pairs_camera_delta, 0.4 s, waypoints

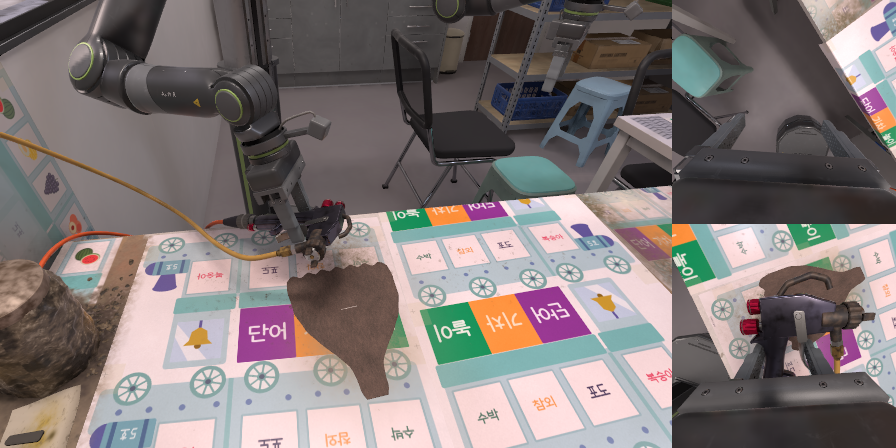R -56 -1 591, 31 81 49, -16 56 -82, 56. L 496 -332 829, -1 75 66, -59 53 -62, 110. Camera 1251, 1 -76 -65

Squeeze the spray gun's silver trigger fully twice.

R: position x=+92 y=-24 z=+31 rotation rx=+0.3 ry=-6.1 rz=-4.7 grip=-4 | L: position x=+0 y=+0 z=+0 rotation rx=-0.1 ry=+0.0 rz=+0.0
